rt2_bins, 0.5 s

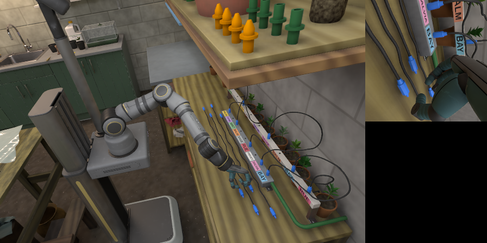R 539 -335 41, -1 -53 -85, 100 -3 0, 11, tips 14 23 91, 14 56 92, 6 37 63. Base. Camera 316 -849 814, 5 80 -60, 98 -16 -13

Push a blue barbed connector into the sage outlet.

0 124 111 103 128 128 133 221 128 128 128 128 128 128 128 128 128 128 128 128
